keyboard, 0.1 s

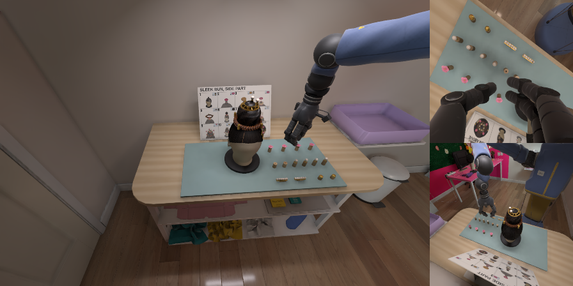R 353 479 571, -2 100 -1, -83 -2 -56, 18, tips 0 -21 176, 15 20 178, -15 19 178. Base. Camera 657, 0 66 75, 100 0 0

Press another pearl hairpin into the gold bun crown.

> d7 f19 s1 q1
